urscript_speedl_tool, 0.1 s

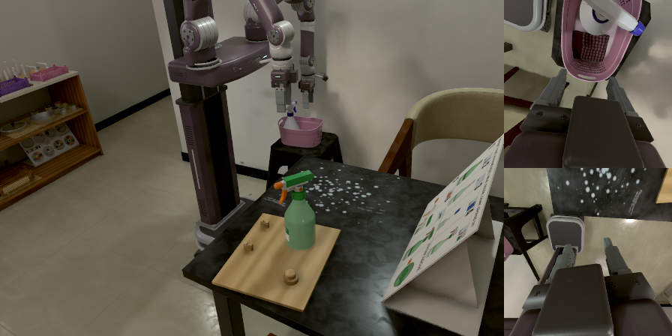R 58 484 1243, -1 100 0, -34 0 -94, 56. L 217 777 1986, 0 100 0, 40 1 92, 75. Base. Camera 1488, -5 49 87, 100 10 0

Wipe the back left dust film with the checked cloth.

speedl(in_tool([0.000, 0.000, 0.000, 0.00, 0.00, 0.00]), a=5) # right
rq_move(102) # right
speedl(in_tool([-0.004, -0.005, 0.219, 0.00, 0.00, 0.00]), a=5) # left
rq_move(52) # left
set_base([0.000, 0.000, 0.00])
